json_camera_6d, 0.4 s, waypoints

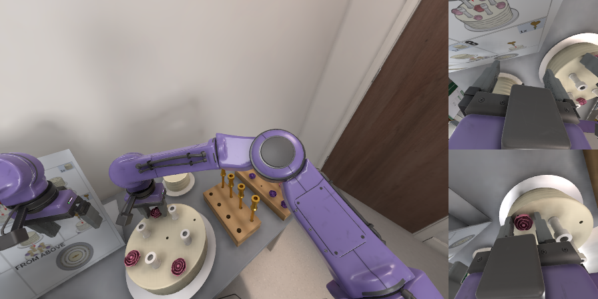R -227 209 499, 0 77 63, 99 -7 9, 45. L -405 208 408, 0 77 63, 98 -13 17, 94. Base. Camera 591, 0 -77 -63
{"right": {"position": [-0.227, 0.209, 0.499], "rotation": [-0.117, -0.629, 0.768, 0.993, -0.074, 0.091], "gripper": 0.045}, "left": {"position": [-0.405, 0.208, 0.408], "rotation": [-0.213, -0.619, 0.756, 0.977, -0.135, 0.165], "gripper": 0.094}, "base": [0.000, 0.000, 0.000]}

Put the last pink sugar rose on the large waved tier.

{"right": {"position": [-0.225, 0.169, 0.468], "rotation": [-0.115, -0.629, 0.769, 0.993, -0.071, 0.090], "gripper": 0.045}, "left": {"position": [-0.405, 0.208, 0.408], "rotation": [-0.213, -0.619, 0.756, 0.977, -0.135, 0.165], "gripper": 0.094}, "base": [0.000, 0.000, 0.000]}
